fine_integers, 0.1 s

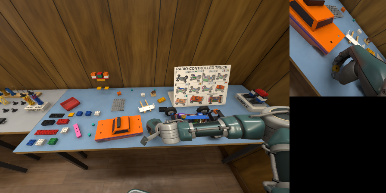R 419 36 838, 3 2 -100, 81 58 4, 16, tips 15 29 124, 24 58 126, 6 61 125, -10 40 63, -21 39 56. Base. Camera 135 15 1390, 72 16 -67, 21 -98 0
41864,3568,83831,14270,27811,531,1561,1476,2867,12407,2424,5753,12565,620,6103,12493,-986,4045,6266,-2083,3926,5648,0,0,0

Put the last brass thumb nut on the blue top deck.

41951,3574,85697,14266,27788,562,66,1653,4623,11870,2224,4752,12165,602,5265,12201,-989,4047,6032,-2083,3926,5448,-4,-15,-4
